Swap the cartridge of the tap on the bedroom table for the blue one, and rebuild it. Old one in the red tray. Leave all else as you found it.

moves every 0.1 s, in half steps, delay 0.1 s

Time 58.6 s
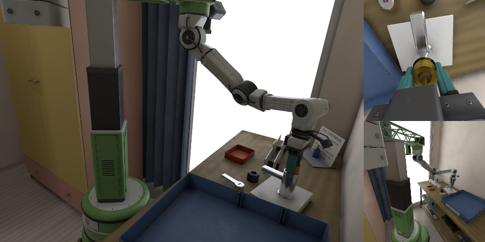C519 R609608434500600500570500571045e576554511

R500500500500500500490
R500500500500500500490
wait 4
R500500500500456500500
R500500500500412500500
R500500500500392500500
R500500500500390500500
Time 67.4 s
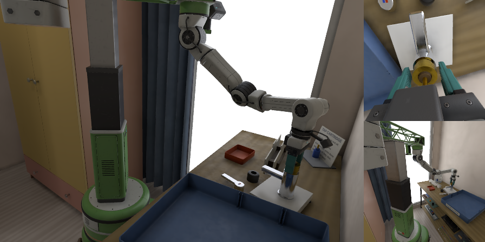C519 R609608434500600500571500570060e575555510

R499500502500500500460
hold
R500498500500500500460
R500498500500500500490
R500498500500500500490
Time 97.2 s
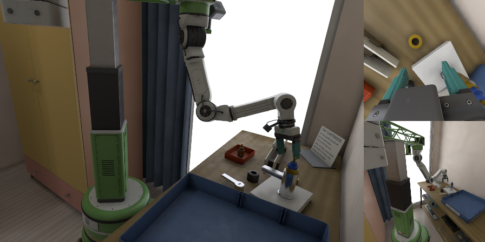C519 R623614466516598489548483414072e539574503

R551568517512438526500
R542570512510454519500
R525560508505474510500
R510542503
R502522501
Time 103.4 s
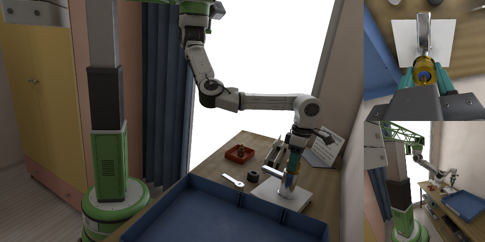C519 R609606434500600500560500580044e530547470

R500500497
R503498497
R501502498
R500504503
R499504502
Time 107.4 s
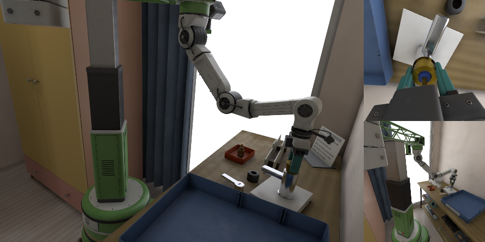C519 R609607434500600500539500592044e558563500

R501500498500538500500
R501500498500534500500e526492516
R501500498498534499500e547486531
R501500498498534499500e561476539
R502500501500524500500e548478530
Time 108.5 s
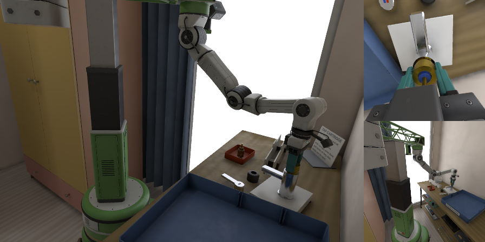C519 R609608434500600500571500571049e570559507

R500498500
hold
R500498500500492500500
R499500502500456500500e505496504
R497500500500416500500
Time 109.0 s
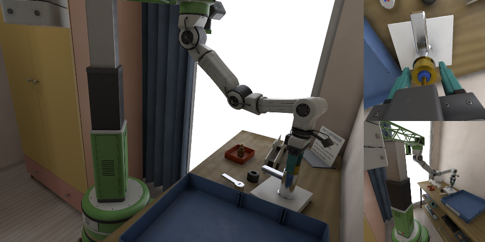C519 R608607434500600500561500579060e570558508

R499500502500394500500
R497500500500390500500
R500498500500390500500
R500500500500390500500
R500500500500390500500
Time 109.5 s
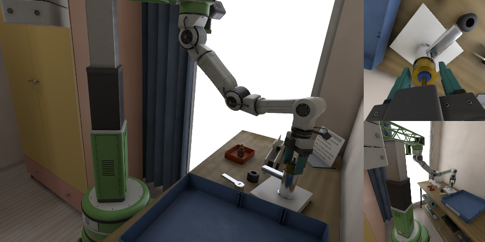C519 R608607434500600500468500595060e567560506

R500498500501390498500
R500498500501390498500
R498500499500390500500
R500500500500390500500
R500500500500392500500
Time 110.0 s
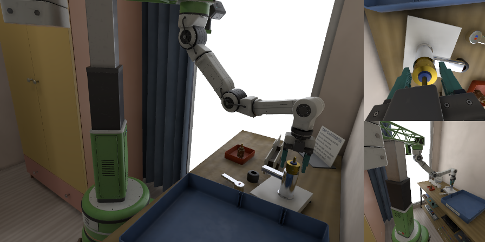C519 R609607434500600500403500523060e562562503

R500500500500392500500
R499500502500390500500e477508483
R497498500500390500500
R498500499500390500500
R500500500500390500500
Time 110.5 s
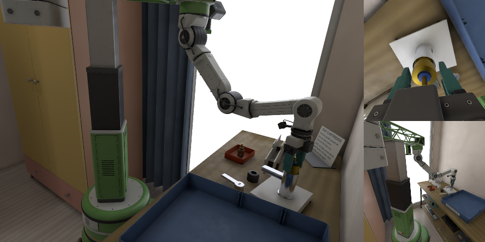C519 R608607434500600500428500431060e557563499

R500500500500390500500
R500498500500390500500
R500498500500390500500e476500479
R500498500500390500500
R498500499500390500500
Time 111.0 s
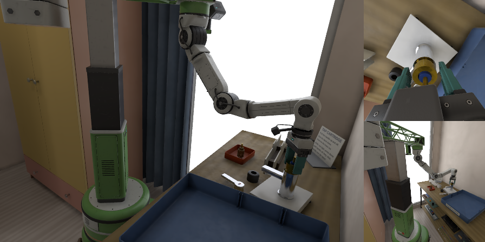C519 R608607434500600500520500402060e552564495

R500500500501390498500
R500500500500392500500
R500498500500392500500
R500498500500390500500
R500498500500390500500
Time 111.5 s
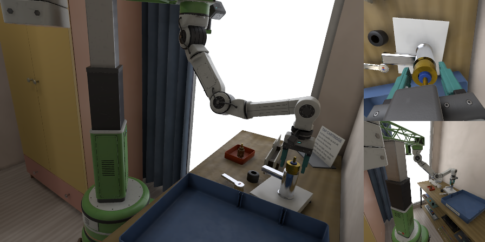C519 R608607434500600500593500464060e547563491

R500500500500390500500e477494478
R500500500501390498500
R497500500501390498500
R500498500500390500500
R500498500500398500460e475484471
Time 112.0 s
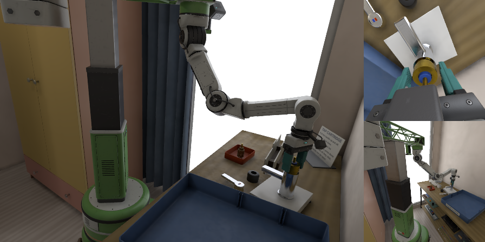C519 R608607434500600500581500559060e542561486

R500498500500436500460
R497500500500476500460
hold
R500500500
R500498500500500500460
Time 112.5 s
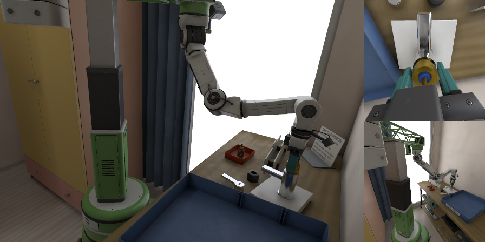C519 R608607434500600500560500580046e540560483

R500500500500500500460
R500500500500500500490
R500500500500500500490
R500500500500500500490
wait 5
R500500500500546500500e494496492
R500500500500590500500
R500500500500608500500
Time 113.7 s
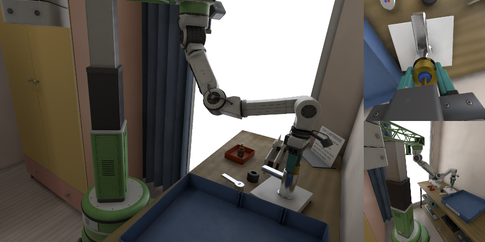C519 R608607434500600500582500557045e539560483

R500500500500610500500
R500500500500610500500
R500500500500610500500
R500500500500610500500
R500500500500610500500e514504514
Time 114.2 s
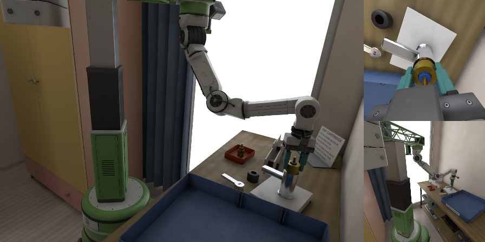C519 R609608434500600500592500462045e545562488

R500500500500610500500
R500500500500610500500
R500500500500610500500
R500500500500610500500
R498500499500610500500
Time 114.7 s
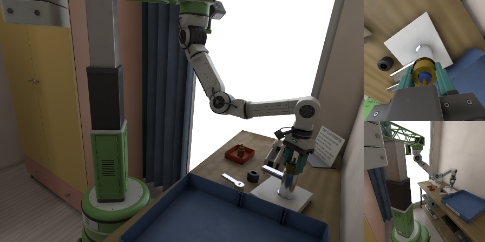C519 R609608434500600500517500402045e549563493

R498500499500610500500
R498500499500610500500
R500498500500610500500
R500500500500610500500
R500500500500610500500
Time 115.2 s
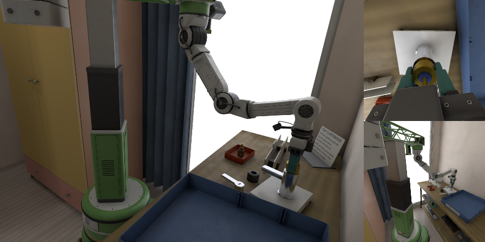C519 R609608434500600500426500432045e554564497

R500500500500610500500
R500500500500610500500
R500500500500610500500
R499500502500608500500
R499500502500608500500
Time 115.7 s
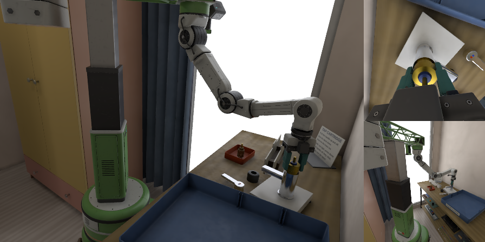C519 R608608434500600500403500525045e559563501

R499500502500610500500e514496509
R500500500500610500500
R500500500500610500500
R500500500500610500500
R502500501500610500500
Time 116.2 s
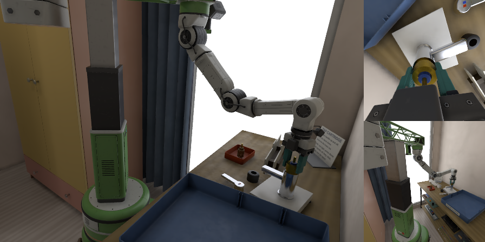C519 R608608434500600500469500595045e564561504

R502500501501610498500
R502500501501610498500
R500498500500610500500
R500498500500602500500e534482518
R500500500500566500500
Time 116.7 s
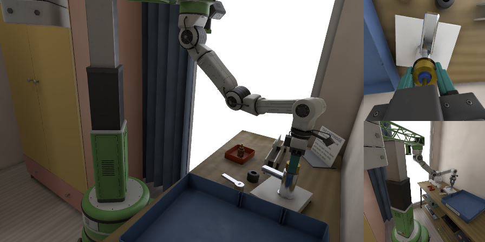C519 R608608434500600500562500578045e570558508

hold
R500500500500504500500
hold
hold
R500498500500500500515e506496502
Re509492505
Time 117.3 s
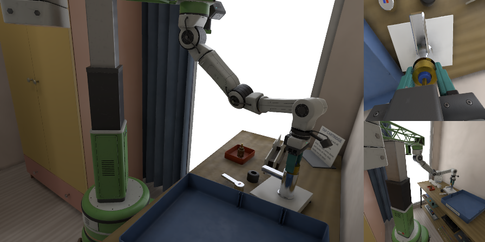C519 R608608434500600500571500571045e572557509

hold
hold
hold
hold
hold
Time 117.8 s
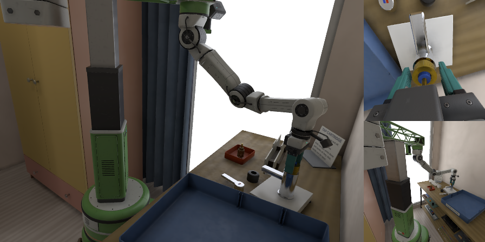C519 R608608434500600500571500571060e573557509

hold
R500500500500476500500e507496504
R500500500500434500500
R500500500500402500500
R498500499500392500500
R500498500501390498500
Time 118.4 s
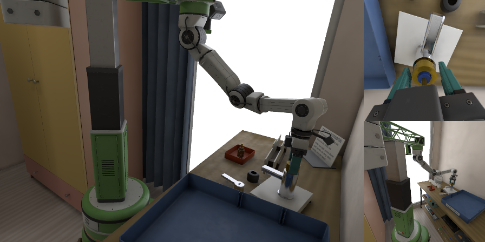C519 R608608434500600500518500598060e571558509

R500500500500390500500
R498500499500390500500
R500500500500390500500
R500500500500390500500
R499500502500390500500
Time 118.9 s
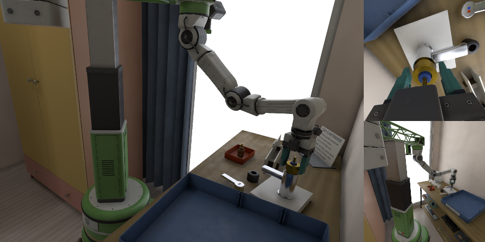C519 R608608434500600500426500568060e567560506

R500498500500390500500
R500498500500390500500
R500500500500390500500
R499500502500390500500
R500500500500390500500
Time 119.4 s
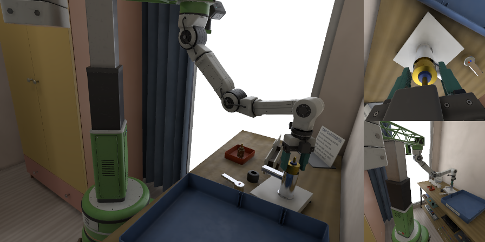C519 R608608434500600499403500474060e562562503

R500500500500390500500
R498500499502390501500
R498498499500390500500
R500498500500392500500
R499500502500392500500
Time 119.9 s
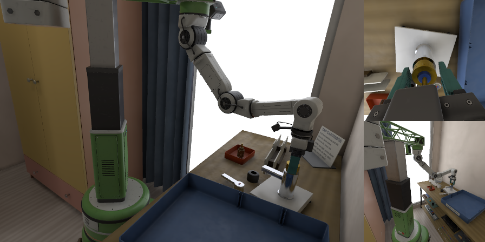C519 R608608434500600500470500405060e558563500

R500500500500390500500
R500500500500390500500
R500498500500390500500e474502478
R500498500500390500500
R498500499500390500500
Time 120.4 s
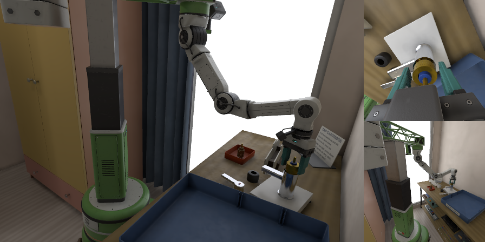C519 R608608434500600500564500423060e552564496

R500500500500390500500
R500500500501390498500
R500498500501390498500
R500498500500390500500
R500498500500392500500
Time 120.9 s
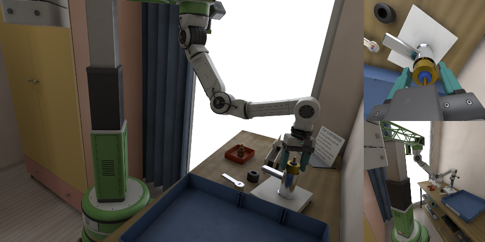C519 R608608434500600500599500513060e548563492

R500498500500392500500
R500498500500390500500e472492474
R499500502500414500460e468490470
R497500500500456500460
R500500500501488498460
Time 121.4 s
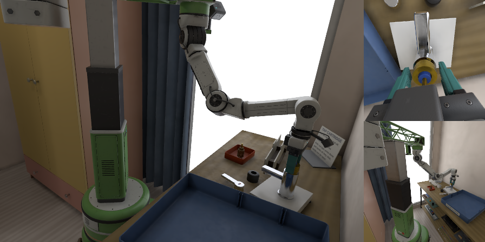C519 R608608434499600500560501580060e542561486

hold
R500500500500502500460
R500498500500500500490
R500498500500500500490
R500498500500500500490
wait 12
R500498500500546500500
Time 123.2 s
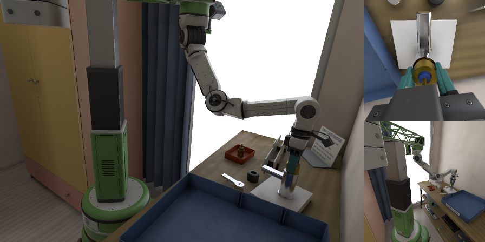C519 R608608434500600500560500580045e542561486

R500498500500594500500
R500498500500614500500
R500498500500614500500
R500498500500614500500
R500498500500614500500
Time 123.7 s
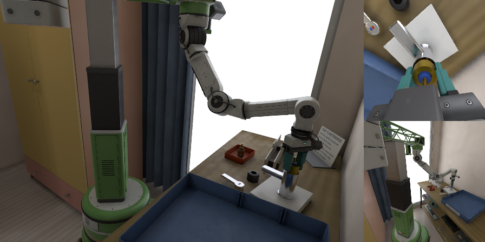C519 R609608434500600500600500508045e547563491

R500498500500614500500
R500498500500614500500
R500498500500616500500
R500498500500616500500
R500498500500614500500
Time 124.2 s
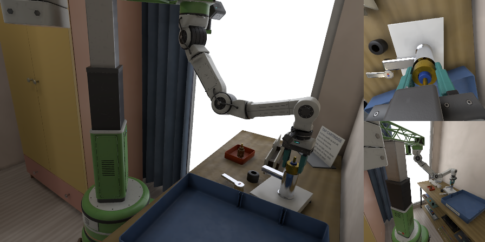C519 R609608434500600500557500418045e552564496

R500496500500614500500
R500498500500614500500e514496509
R500498500500614500500
R500498500500614500500
R500498500500614500500
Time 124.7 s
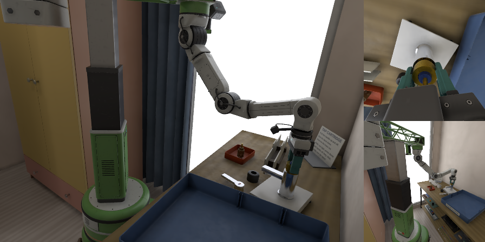C519 R609608434500600500458500409045e556563499

R500498500500614500500
R500498500501616498500
R500498500501616498500
R500498500501614498500
R500498500501614498500
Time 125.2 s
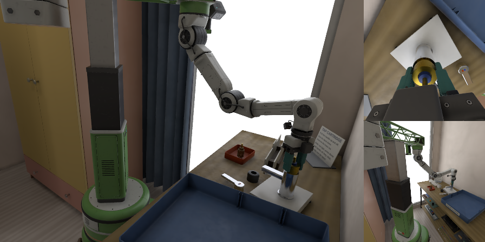C519 R608608434500600500400500492045e562562503

R500498500501614498500
R500498500501614498500
R500498500500614500500
R500498500500616500500e514496509
R500498500500616500500
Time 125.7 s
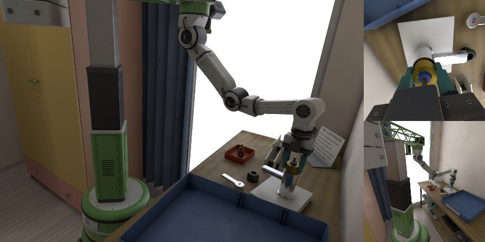C519 R608608434500600500442500582045e567560506

R500498500500614500500
R500498500500608500500
R500500500500582500500
R500504500500552500500
R500504500500536500500
